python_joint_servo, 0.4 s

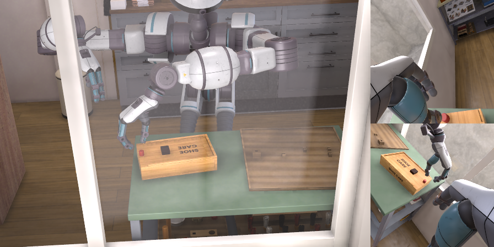R joints 120 82 -58 122 100 -76 7, 602 -350 206, -1 0 -100, 82 57 -1, 119, tips 21 -14 152, 30 130 154, 6 130 155. L joints 139 21 -97 87 92 -53 17, 818 -144 117, 0 0 -100, -62 79 0, 31, tips 21 -31 154, 30 -83 155, 6 -83 155. Torso joints 286. Camera 2318 293 1002, -87 -15 -47, -15 99 -4
right.servo_j([2.100, 1.428, -1.019, 2.122, 1.738, -1.327, 0.123])
right.gripper.move(0.119)
right.move_thumb(0.021, -0.014, 0.152)
right.move_index(0.030, 0.130, 0.154)
right.move_middle(0.006, 0.130, 0.155)
left.servo_j([2.427, 0.362, -1.691, 1.522, 1.600, -0.921, 0.305])
left.gripper.move(0.031)
left.move_thumb(0.021, -0.031, 0.154)
left.move_index(0.030, -0.083, 0.155)
left.move_middle(0.006, -0.083, 0.155)
torso.move(0.286)

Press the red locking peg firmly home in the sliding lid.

right.servo_j([2.099, 1.428, -1.020, 2.121, 1.737, -1.325, 0.122])
left.servo_j([2.494, 0.387, -1.661, 1.534, 1.670, -0.979, 0.285])
left.gripper.move(0.030)
left.move_thumb(0.021, -0.033, 0.154)
left.move_index(0.030, -0.084, 0.155)
left.move_middle(0.006, -0.084, 0.155)
